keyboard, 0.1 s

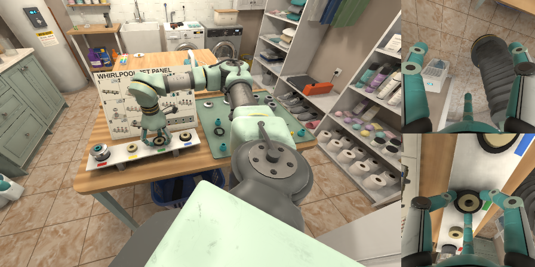R -170 479 439, 0 100 0, 11 0 -99, 48, tips 0 -32 146, 28 15 146, -28 16 146. L -439 296 75, 0 100 0, 51 0 86, 142, tips 0 82 147, 71 -41 147, -71 -41 147. Base. Head -59 45. Camera 557, 0 71 70, 100 0 0

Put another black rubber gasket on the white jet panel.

R> z3 thumb 0 -1 0 index 1 1 0 middle -1 1 0
